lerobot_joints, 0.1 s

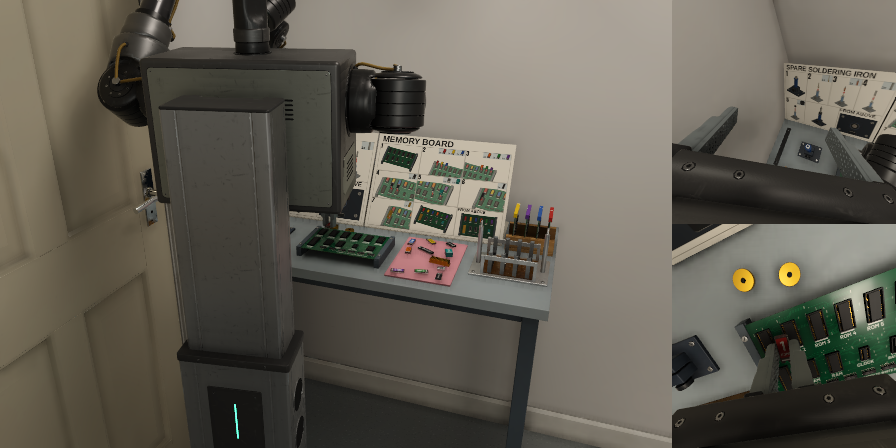R joints 81 -6 -118 55 -62 7 -7, 576 -25 64, 2 0 -100, -31 -95 -1, 15. L joints 145 -2 -125 121 -73 -4 -167, 553 141 498, 74 31 -60, 5 -91 -41, 110. Torso joints 839. Base. Camera -1029 -364 749, 90 18 -39, 19 -98 -1
{"right_j1.pos": 81.0, "right_j2.pos": -6.2, "right_j3.pos": -118.0, "right_j4.pos": 55.1, "right_j5.pos": -61.8, "right_j6.pos": 6.7, "right_j7.pos": -6.7, "right_grip.pos": 13, "left_j1.pos": 145.3, "left_j2.pos": -2.2, "left_j3.pos": -125.2, "left_j4.pos": 120.6, "left_j5.pos": -72.8, "left_j6.pos": -4.4, "left_j7.pos": -166.5, "left_grip.pos": 100, "t1.pos": 839.5, "forward.pos": 0.0, "left.pos": 0.0, "turn_left.pos": 0.0}

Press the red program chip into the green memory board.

{"right_j1.pos": 79.6, "right_j2.pos": -12.3, "right_j3.pos": -122.4, "right_j4.pos": 44.4, "right_j5.pos": -60.8, "right_j6.pos": 13.0, "right_j7.pos": -15.9, "right_grip.pos": 0, "left_j1.pos": 145.3, "left_j2.pos": -2.3, "left_j3.pos": -125.2, "left_j4.pos": 120.5, "left_j5.pos": -72.8, "left_j6.pos": -4.4, "left_j7.pos": -166.5, "left_grip.pos": 100, "t1.pos": 839.5, "forward.pos": 0.2, "left.pos": 0.0, "turn_left.pos": 0.0}
